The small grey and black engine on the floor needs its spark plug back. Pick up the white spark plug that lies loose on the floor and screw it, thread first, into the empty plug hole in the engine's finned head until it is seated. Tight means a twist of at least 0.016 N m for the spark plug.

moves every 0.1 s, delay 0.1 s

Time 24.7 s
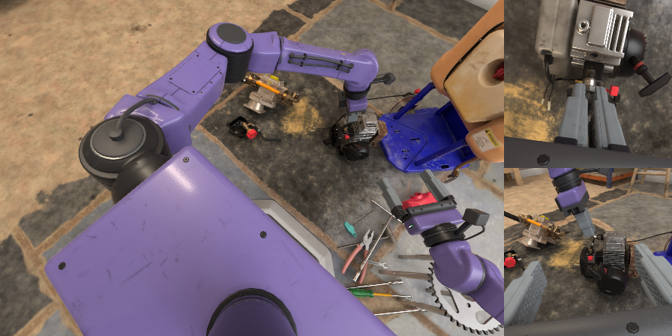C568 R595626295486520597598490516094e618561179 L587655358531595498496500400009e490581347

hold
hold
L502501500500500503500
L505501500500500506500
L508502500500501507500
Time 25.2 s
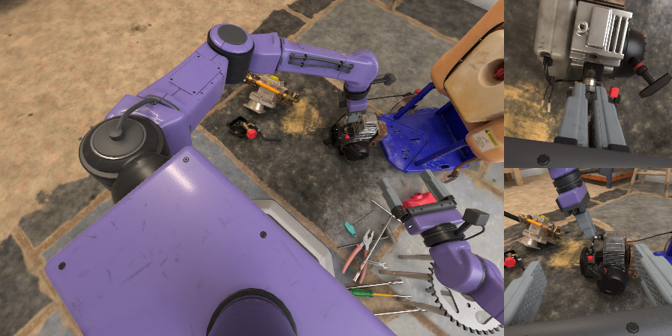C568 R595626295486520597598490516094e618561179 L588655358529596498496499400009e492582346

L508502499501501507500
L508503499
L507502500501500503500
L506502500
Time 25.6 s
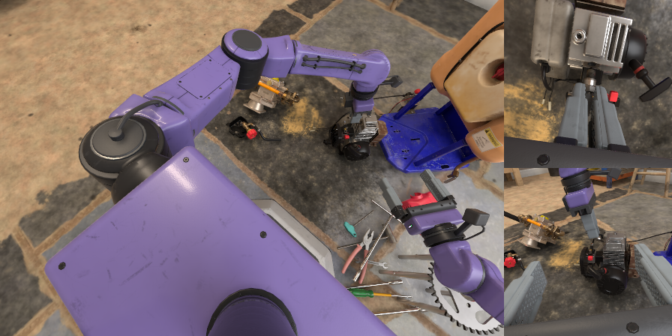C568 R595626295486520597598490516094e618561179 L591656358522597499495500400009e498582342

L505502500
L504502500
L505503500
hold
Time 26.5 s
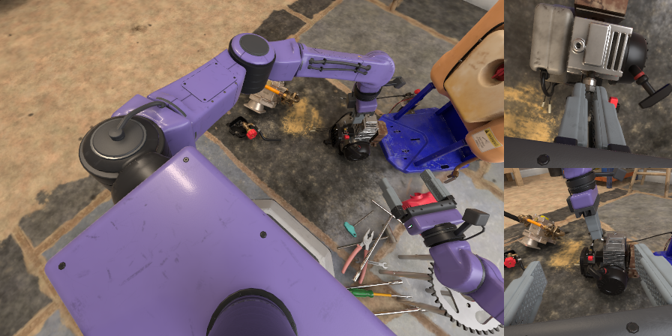C568 R595626295486520597598489516094e618561179 L592656358522598500494501400009e500582341

L500501499519510499500
L500501499521512499500
L501501499521512499500e497494503
L501501499521513499500
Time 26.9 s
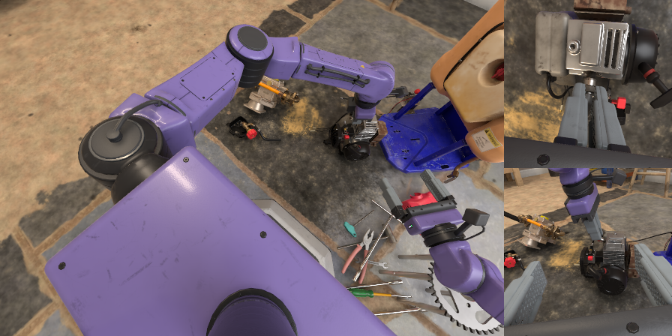C568 R595626295486520597598489516094e618561179 L592656357525594522482527405009e499579342

L501501499521513499500
L501501499522513499500
L501501499522513499500
L500501499522513499500
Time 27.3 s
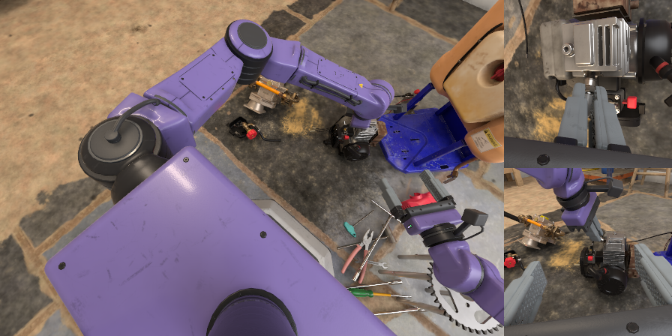C568 R595627295486520597598489516094e619561179 L592657357530586541470550418009e498577343

L500501499521512499500e501500500
L500501499521512500500
L500501499521512500500
L500501499522513500500
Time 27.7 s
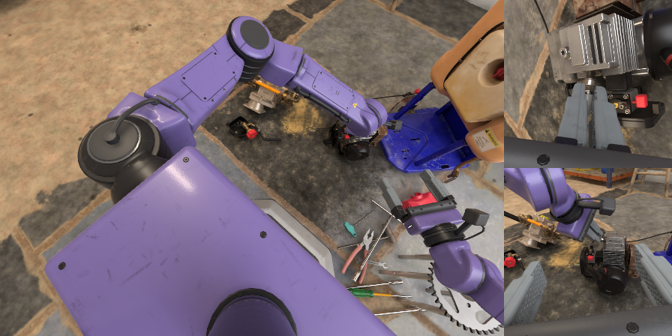C568 R595626295486520597598490516094e618561179 L592657357538573556462568437009e499576342

L499501499522513500500e503505498
L498500499521512500500
L498500499515508500500
hold
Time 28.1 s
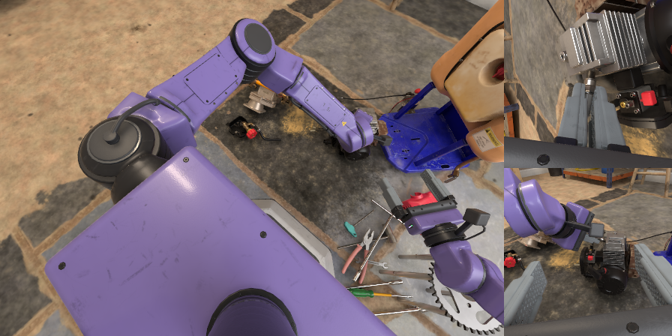C568 R595626294486520597598490516094e618561179 L592656357546560566456580458009e500577342

hold
hold
hold
L499500499500500501525
hold
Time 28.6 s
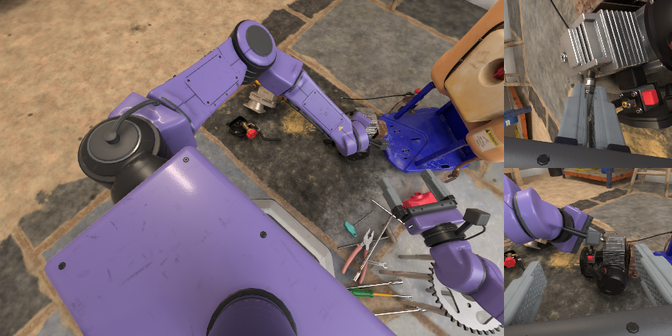C568 R595626295486520597598490516094e618561179 L592656357546559566456580460009e500577342

hold
L499500500
L499500500499501499500
L499499500496507496500
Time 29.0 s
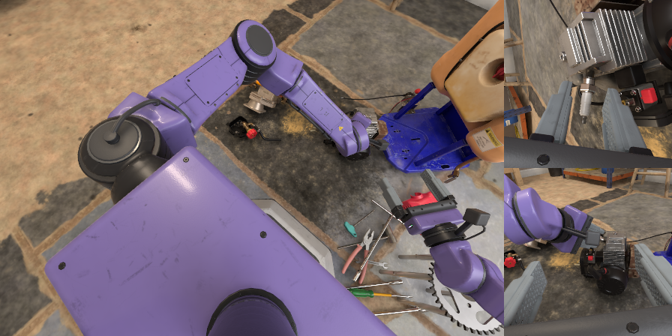C568 R595626295486520597598490516094e618561179 L591656357546559566455580460034e500577342

L499499500492513493500
L499499500484517489500e463491520
L498498500476518486500
L497499501467516483500
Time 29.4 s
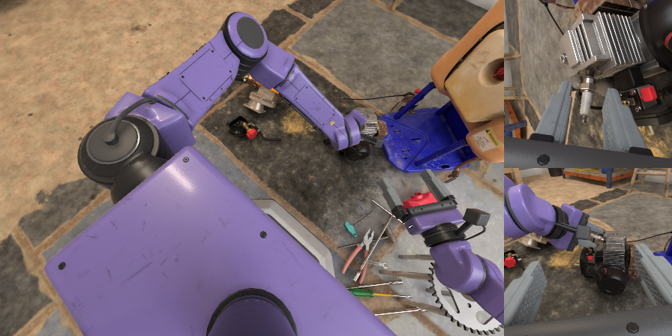C568 R595626294486520597598490516094e618561179 L591656357558561553456579457034e491575347

L498498501459511481500
L498499501451504479500
L499499502444495478500
L500500502439486478500
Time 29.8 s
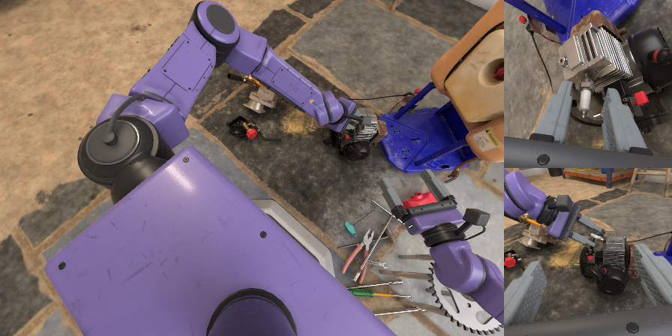C568 R595626294486520597598490516094e618561179 L591657357575564517465561429034e478576351

L501500502436478480500
L501499502435471484500
L501499502435466489500
L500499502436464495500
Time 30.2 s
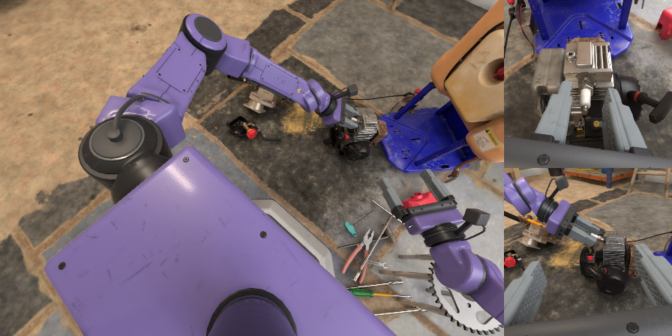C568 R595626294486520597598490516094e618561179 L591657357586551496494501400034e474583351

L500500501436464499500
L500500500435465501500
L500500500435465502500
L500500500435465502500
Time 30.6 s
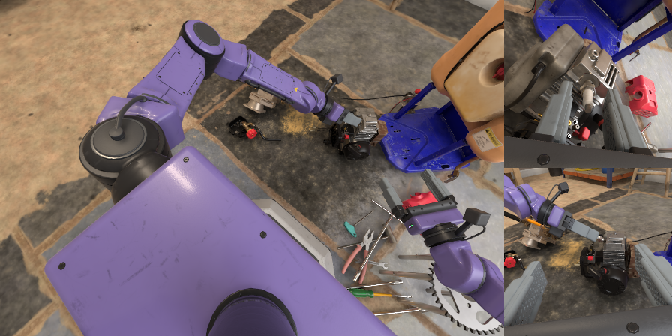C568 R595626295486520597598490516094e618561179 L591657357588547495534430437034e475581352

L500500501435465503500
L500500500435465503500
L500499501436465503500
L500500500436465503500
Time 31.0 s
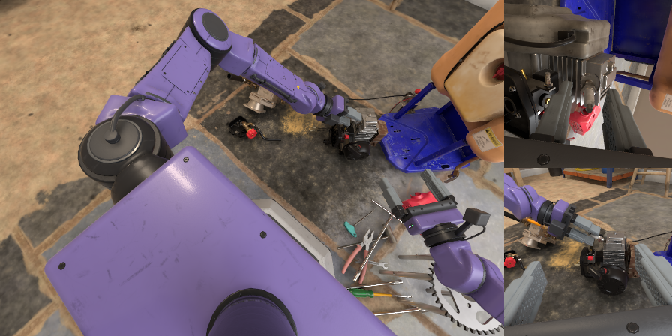C568 R595626294486520597598490516094e618561179 L591657357588547495547413515034e479576351

L500500501435465503500e509490498
L500500500435465503500
L500500501435465502500
L500500500435465502500
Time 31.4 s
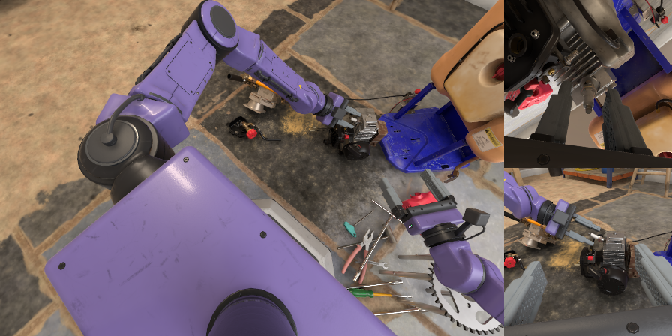C568 R595626295486520597598489516094e618561179 L591657358588547496530452583034e482573350

L500499500435465502500
L500499500435465503500
L500500499434465503500e506494498
L500500500434465503500
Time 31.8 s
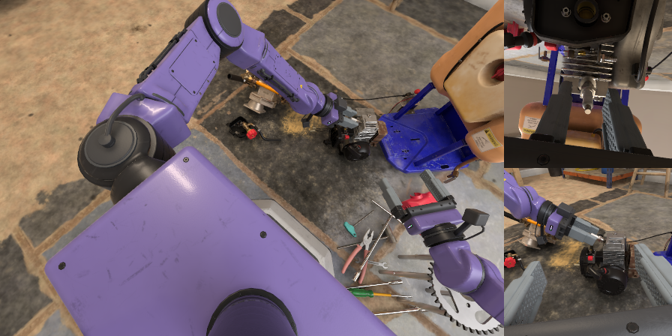C568 R595626295486520597598490516094e618561179 L591657358588547496493522597034e485571350

L500500500434465502500
L500500500435465502500e503498499
L500500500435465502500
L500500500435465502500
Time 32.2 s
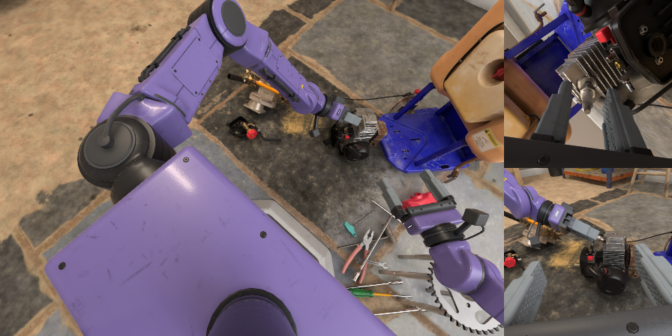C568 R595626295486520597598490516094e618561179 L591657357588547496464573558034e486570349

L500500500435465502486
L500500500434465503500
L500500500434465503500e503498499
L500500500434465502500
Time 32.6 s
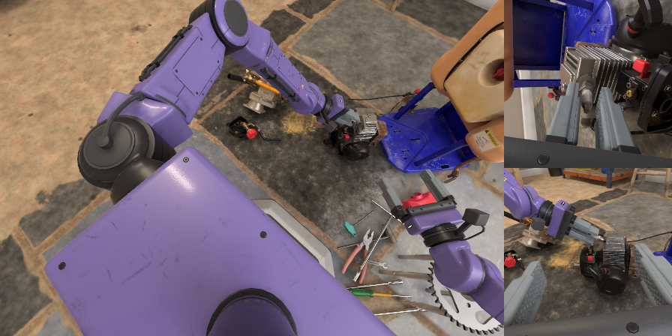C568 R595626295486520597598490516094e618561179 L591657357588547495454583469020e488568349

L500500500438467502500
L500500500455476502500
L500499500475486501500
hold
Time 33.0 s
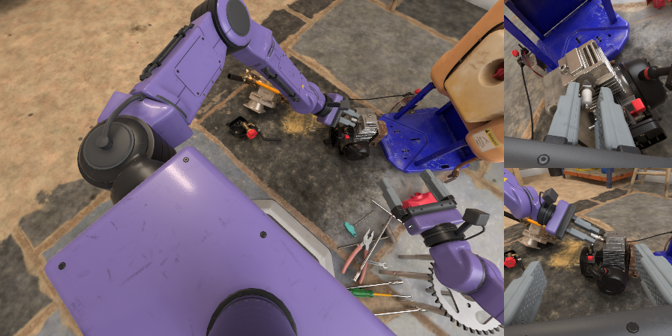C568 R595626294486520597598490516094e618561179 L591657357588547495468552421020e488568348

L500500500497498500500
hold
hold
hold
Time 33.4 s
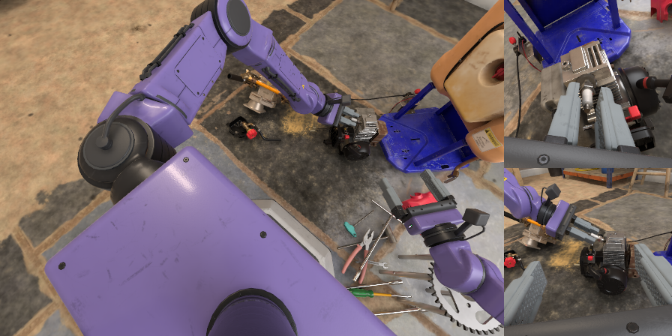C568 R595626295486520597598490516094e618561179 L591657357588547496470548417020e488568348

L500500500500500500480
hold
hold
hold
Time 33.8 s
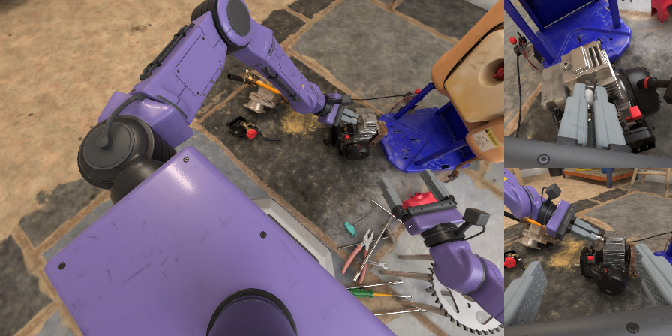C568 R595626295486520597598490516094e618561179 L591657358588547496470548417009e488568348

L500500500511506500500
L500500500532517499500e497501501
L500500500551528498500
L500500500562534498500
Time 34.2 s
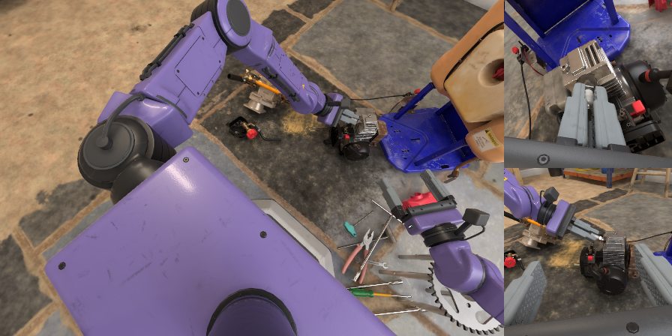C568 R595626295486520597598490516094e618561179 L591657358588547496461568438009e488568349

L500500500567536498500e496503502
L500500500568537497500
L500500500569537497500
L500500500569537498500
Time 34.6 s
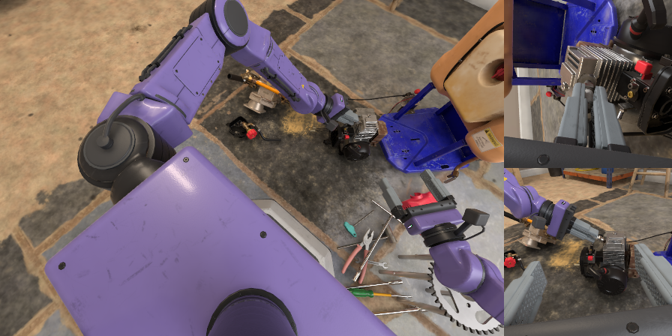C568 R595626295486520597598489516094e618561179 L591657358588547496456585529009e487569349

L500500500569537498500e494505502
L500500500569537498500
L500500500569537498500
L500500500569537498500
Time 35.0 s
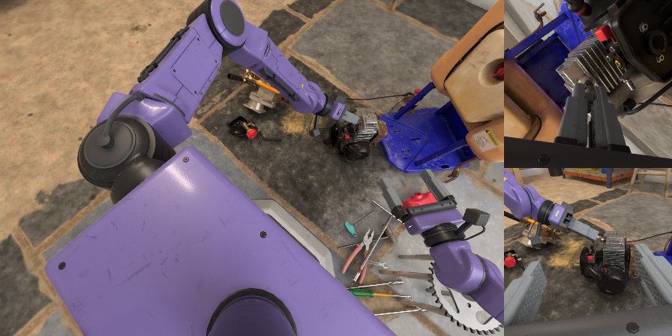C568 R595626295486520597598490516094e618561179 L591657358588547496480545587009e485570350

L500501500569537497500
L500501500569537497500e492508502
L500501500569537498500
L500501500569537498500
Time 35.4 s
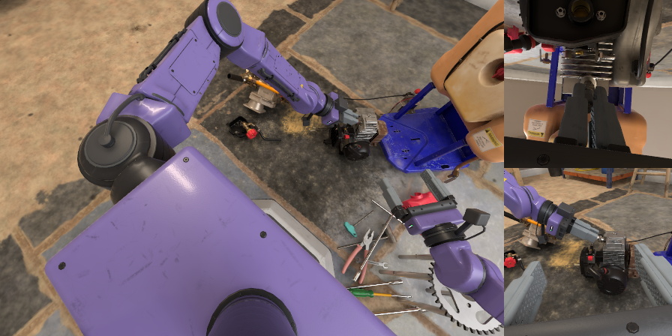C568 R595626295486520597598489516094e618561179 L591657358588547496525462589009e483572350

L500501500569537498500
L500501500569537497500e490511502
L500500500569537497500
L500500500569537497500
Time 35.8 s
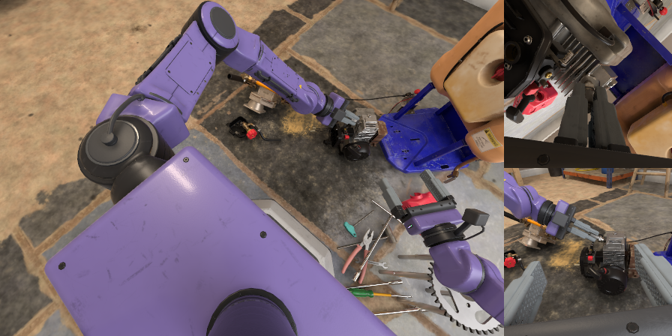C568 R595626295486520597598489516094e618561179 L591657358588547496547415523009e480576351

L500500500569537497500e488516502
L500500500569537497500
L500500500569537497500
L500500500569537497500
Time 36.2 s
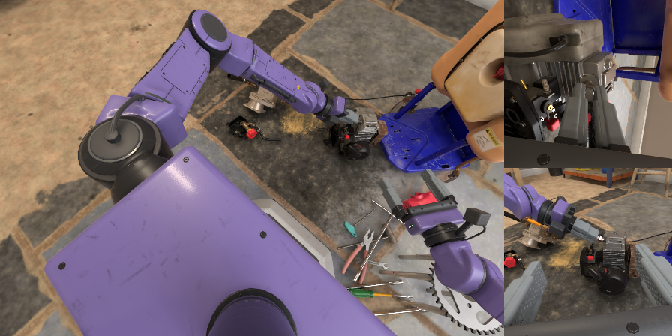C568 R599625292487520597598490516094e622560176 L595656356588547495539423449009e481579350

L500500500569537497500
L500500500569537497500
L500500500557531498500
L500500500537520499500
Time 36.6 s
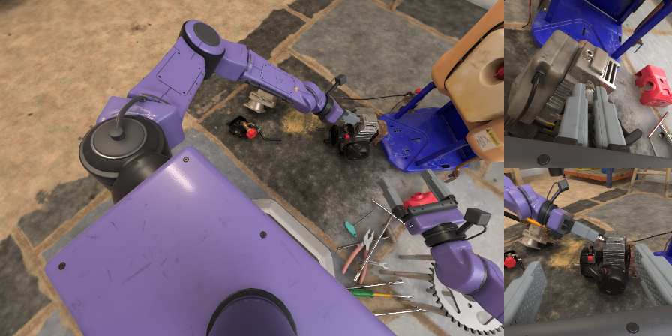C568 R599625292487520597598490516094e622560176 L595655356588547495505482402009e478583350

hold
hold
hold
hold
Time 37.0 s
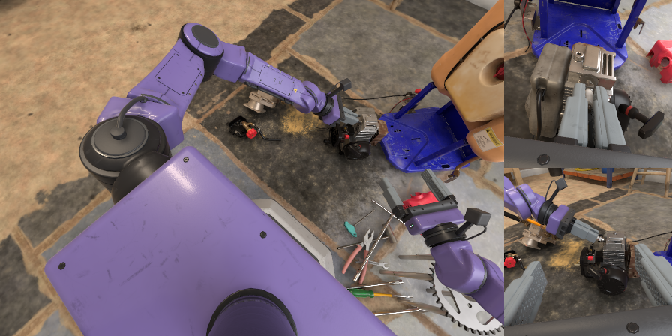C568 R599625292487520597598490516094e622560176 L595655356588547495496497400009e477584350

L500500500500500500515
hold
hold
hold
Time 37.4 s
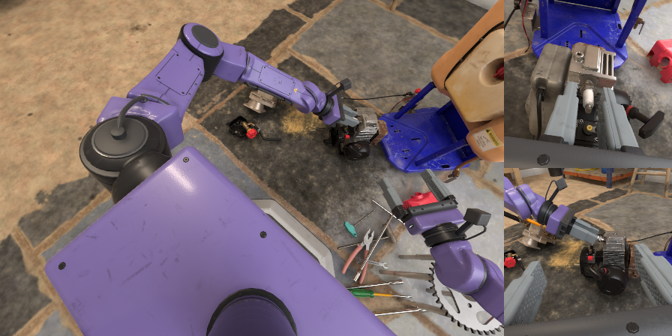C568 R599625292487520597598490516094e622560176 L595655356588547495497497400024e477584350

L500500500496498500500
L500500500479489501500
L500500500459478501500
L500499500443470502500
L500499500436465502500e507489500
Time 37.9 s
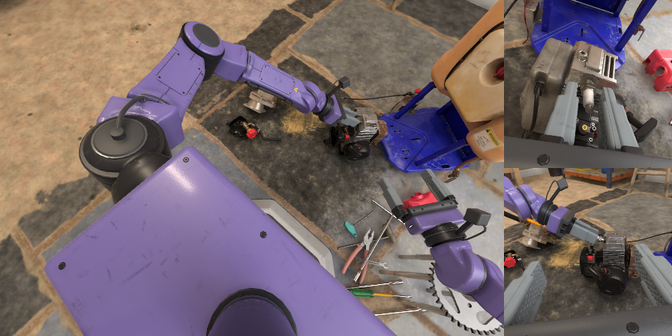C568 R599625292487520597598490516094e622560176 L595655356588547495510471405024e478582350

L500499500433464503500e509487500
L500500500433464503500
L500500500433464503500
L500500501433464503500
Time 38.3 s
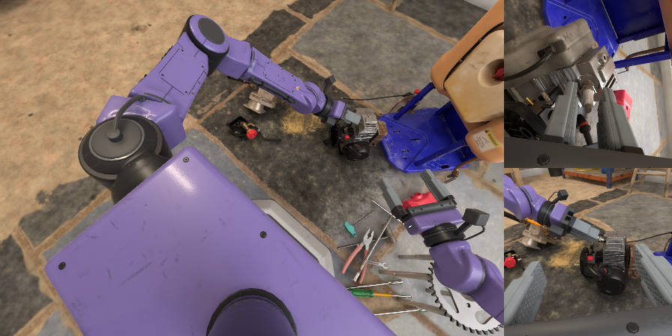C568 R595626295486520597598490516094e618561179 L591657357588547495541418459024e477579351

L500500501433464502500
L500500501432463502500
L500500501432464503500e509490498
L500500500432464503500
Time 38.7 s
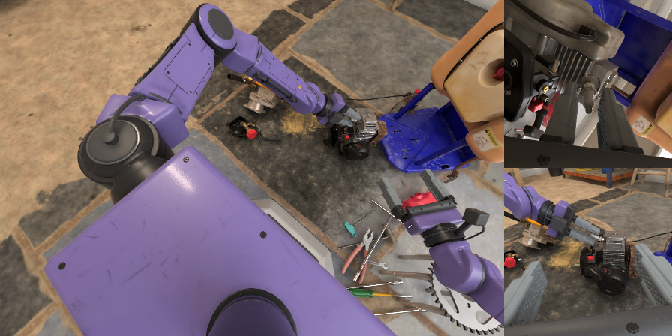C568 R595626295486520597598490516094e618561179 L591657358588547496544421543024e482574351

L500500500433464503500
L500500500433464503500
L500500501433464503500
L500499500432464502500
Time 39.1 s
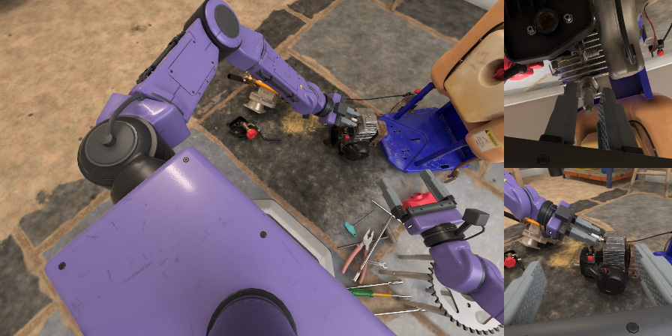C568 R595626295486520597598490516094e618561179 L591657358588547496517478596024e484572350

L500500500432464502500e505495498
L500499500432463503500
L500500500432464503500
L500500500432464503500
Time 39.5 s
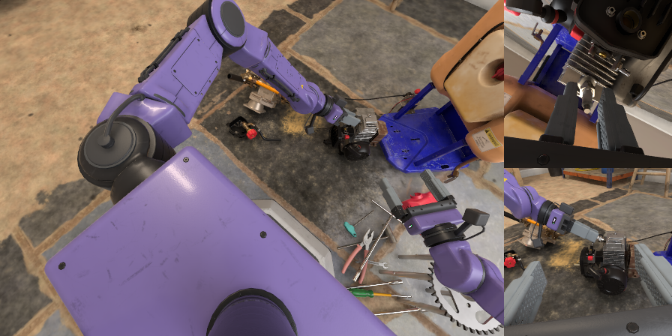C568 R595626295486520597598490516094e618561179 L591657358588547496477550584024e486570349

L500500500432464502500e503498499
L500500500432464502500
L500500500432464502500
L500500500432464503500e503498499
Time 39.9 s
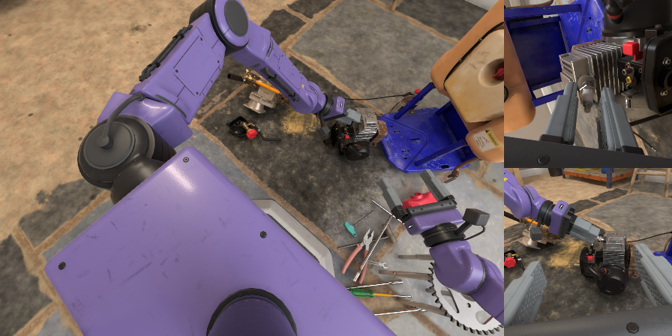C568 R595626295486520597598490516094e618561179 L591657358588547495453588503024e488569349

L500500500433464503500
L500500500435465503494
L500500500448472502500
L500499500464480501482
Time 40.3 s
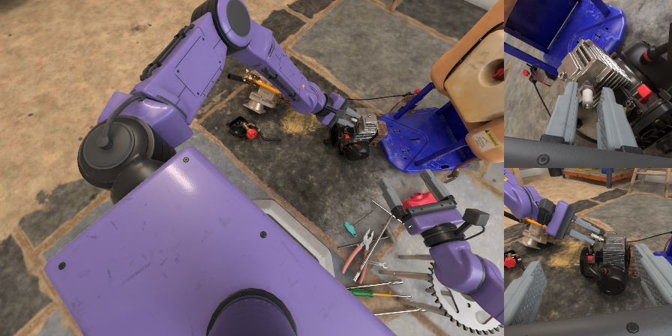C568 R595626295486520597598490516094e618561179 L591657358588547495463561430018e489568348

L500500500481489501500
L500500500491495500500
hold
L500500500503502500500
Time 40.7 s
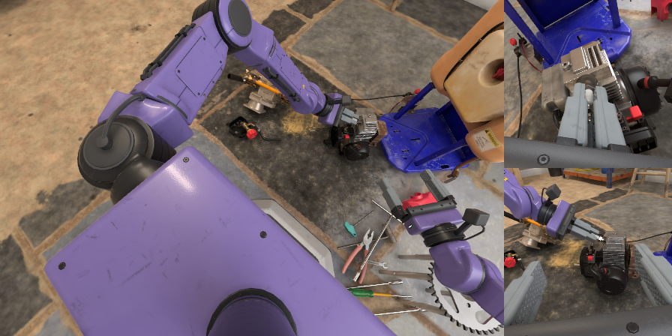C568 R595626295486520597598490516094e618561179 L591657358588547496471548417009e489568348

L500500500521511500500e498501501
L500500500542523499500
L500500500558531498500
L500500500565535498500e496503502
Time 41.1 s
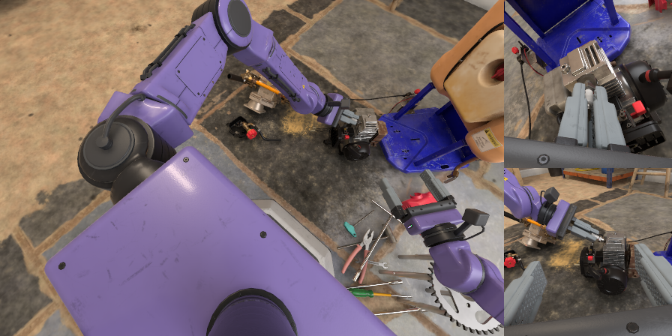C568 R595626295486520597598489516094e618561179 L591657358588547496461568438009e488568348

L500500500568536497500
L500500500569537497500
L500500500569537498500
L500500500569537498500e497503501
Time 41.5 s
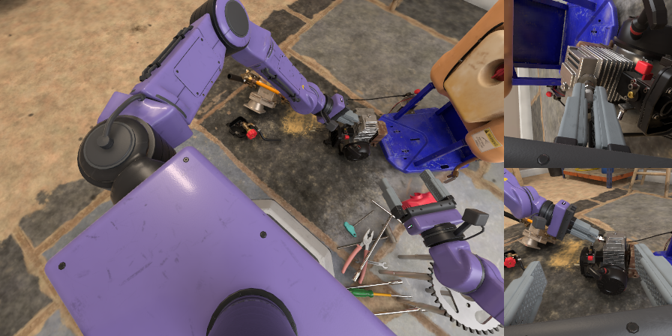C568 R595626295486520597598489516094e618561179 L591657358588547496455587518009e487569349

L500500500569537498500
L500500500569537498500
L500501500569537498500e494506502
L500501500569537498500
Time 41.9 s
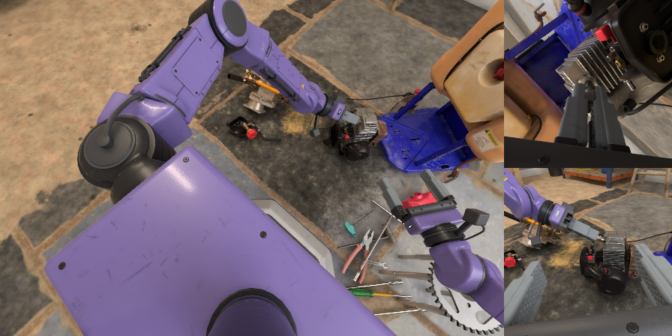C568 R595626295486520597598490516094e618561179 L591657358588547496485537592009e486570349

L500501500569537497500
L500501500569537497500
L500501500569537498500e493507502
L500501500569537498500
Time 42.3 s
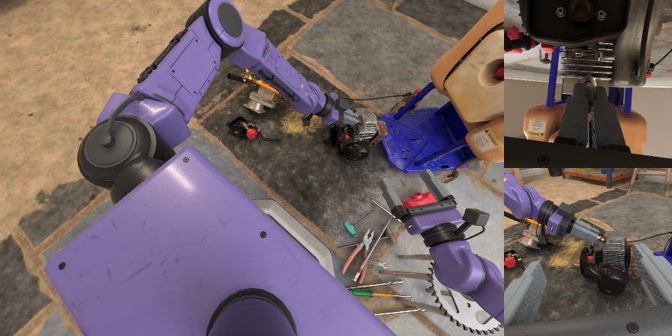C568 R595626295486520597598489516094e618561179 L591657358588547496525462589009e484572350

L500501500569537497500
L500501500569537497500e490511502
L500501500569537497500
L500500500569537497500e487514502
